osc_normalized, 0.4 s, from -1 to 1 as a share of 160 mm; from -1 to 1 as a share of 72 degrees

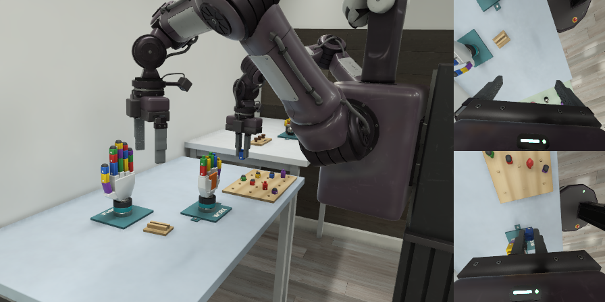R 462 -129 178, 0 0 -100, -100 -1 0, 17. L 444 310 270, 0 0 -100, -91 41 0, 110. Base. Camera -105 860 466, 52 -82 -24, -84 -54 5

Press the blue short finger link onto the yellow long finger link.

[0.156, 0.489, 0.280, 0.000, -0.001, 0.074, 1.00, 0.000, 0.002, -0.001, 0.000, 0.000, 0.000, -1.00, 0.000, 0.000, 0.000]
